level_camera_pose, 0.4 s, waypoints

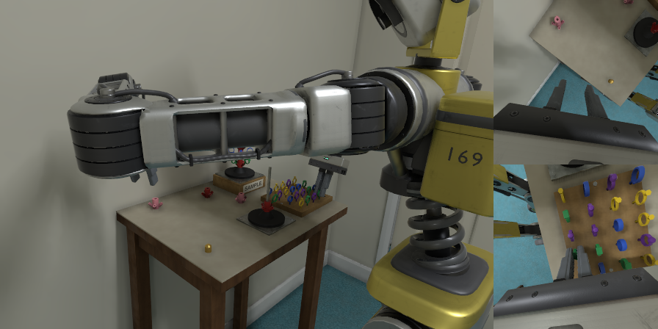R 249 413 1006, -23 94 -25, -74 0 68, 8. L -216 282 727, 10 94 33, 95 0 -30, 36. Base. Camera 454, 2 31 95, 100 -5 0
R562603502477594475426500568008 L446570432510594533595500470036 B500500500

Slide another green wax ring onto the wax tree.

R562596501477594475427500568005
